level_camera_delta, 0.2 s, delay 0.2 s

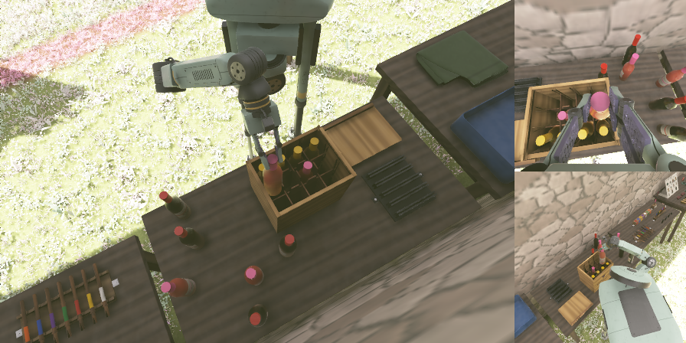R -4 688 329, 20 81 -55, -94 0 -33, 29. Base. Camera 1860, -6 92 39, 100 6 0

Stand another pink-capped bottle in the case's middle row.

R500564500500500500471 B500500500
